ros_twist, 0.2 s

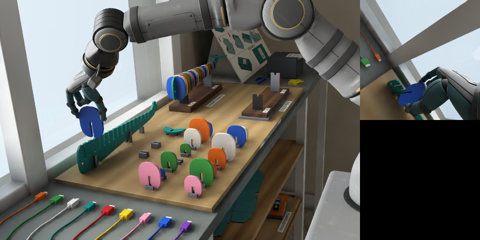R 646 89 145, -1 -26 -97, 100 -1 -1, 35, tips 13 7 104, 13 71 105, 6 37 53. Base. Camera 52 847 457, 42 -84 -34, -90 -43 -6

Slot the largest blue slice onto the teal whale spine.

twist: {linear: {x: 0.040, y: 0.026, z: -0.031}, angular: {x: 0.00, y: 0.00, z: 0.00}}
gripper: {position: 0.020}
thumb: {thumb_x: 0.000, thumb_y: 0.000, thumb_z: 0.000}
index: {index_x: 0.000, index_y: 0.000, index_z: 0.000}
middle: {middle_x: 0.000, middle_y: 0.000, middle_z: 0.000}
cmd_vel: {linear: {x: 0.000, y: 0.000}, angular: {z: 0.00}}
